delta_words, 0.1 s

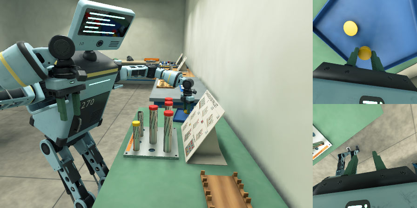R -274 226 608, 1 100 0, -40 0 -92, 44. L 236 491 1435, 0 100 1, 47 1 -88, 36. Base. Camera 542, 0 29 96, 100 -2 0

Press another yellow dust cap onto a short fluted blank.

R right 0 L left 26 up 33 near 30 cw 3 close 10 B500500500
